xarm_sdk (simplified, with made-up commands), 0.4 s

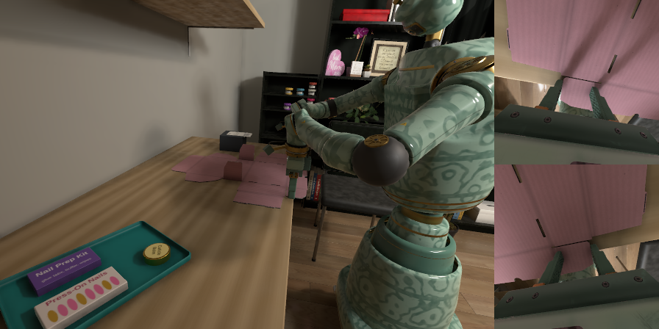R 456 -152 775, -1 7 -100, -1 -100 -7, 52. L 457 162 774, -1 -6 -100, 1 -100 6, 52. Base. Camera 465 902 1109, 18 -93 -34, -98 -20 5
right.set_servo_cartesian([456.4, -152.0, 774.6, -176.1, 0.6, -0.6])
right.set_gripper_position(403)
left.set_servo_cartesian([457.4, 161.8, 774.4, 176.3, 0.5, 0.3])
left.set_gripper_position(402)
base.move(0.0, 0.0, 0.0)

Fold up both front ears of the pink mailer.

right.set_servo_cartesian([457.5, -144.9, 786.8, -175.3, 0.7, -0.4])
right.set_gripper_position(389)
left.set_servo_cartesian([458.3, 155.2, 786.5, 175.5, 0.5, 0.1])
left.set_gripper_position(390)
base.move(0.1, 0.0, 0.0)
